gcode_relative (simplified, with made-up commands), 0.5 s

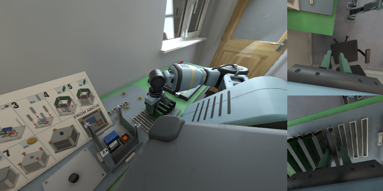R 350 -425 859, 0 0 -100, 18 98 0, 31. L 346 381 1083, 0 0 -100, -97 25 0, 26. Base. Head -55 38. Camera 178 -71 1278, 45 -65 -62, -82 -57 0

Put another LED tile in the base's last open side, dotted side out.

T1 G91 G1 X0.5 Y-0.8 Z3.8 A0.0 B0.1 C0.5 S0.0
